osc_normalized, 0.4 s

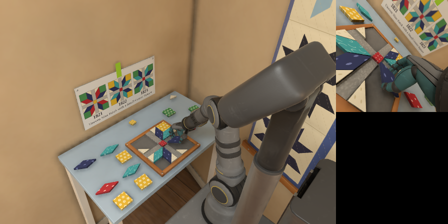R 427 -142 859, 0 0 -100, 100 1 0, 35, tips 13 15 105, 17 62 105, 3 63 105. Base. Camera -133 481 1691, 55 -55 -63, -70 -71 1

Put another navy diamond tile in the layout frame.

[0.007, -0.003, -0.038, 0.000, 0.000, 0.000, 0.50, 0.000, 0.000, 0.000, 0.000, 0.000, 0.000, 0.000, 0.000, 0.000, 0.000, 0.000, 0.000]
